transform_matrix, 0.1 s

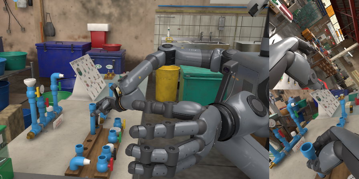R 688 -135 90, 82 9 -56, 11 -99 1, 15, tips 16 28 123, 25 59 125, 6 60 124, -13 40 62. L 496 503 343, 100 0 7, 0 -100 1, 96, tips 17 13 122, 29 -106 123, 6 -107 125, -18 -107 121. Base. Camera 500 805 479, 1 -96 -29, -100 -2 2
right matrix: 0.558 0.108 0.823 0.688 0.066 -0.994 0.086 -0.135 0.827 0.006 -0.562 0.090; gripper: 0.015; thumb: 0.016 0.028 0.123; index: 0.025 0.059 0.125; middle: 0.006 0.060 0.124; ring: -0.013 0.040 0.062
left matrix: -0.071 0.001 0.997 0.496 0.009 -1.000 0.002 0.503 0.997 0.009 0.071 0.343; gripper: 0.096; thumb: 0.017 0.013 0.122; index: 0.029 -0.106 0.123; middle: 0.006 -0.107 0.125; ring: -0.018 -0.107 0.121
base: 0.000 0.000 0.000

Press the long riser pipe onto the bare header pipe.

right matrix: 0.558 0.107 0.823 0.686 0.065 -0.994 0.085 -0.136 0.827 0.006 -0.562 0.121; gripper: 0.000; thumb: 0.020 0.056 0.113; index: 0.024 0.044 0.119; middle: 0.006 0.046 0.118; ring: -0.013 0.040 0.060
left matrix: -0.072 0.001 0.997 0.495 0.009 -1.000 0.002 0.504 0.997 0.009 0.072 0.344
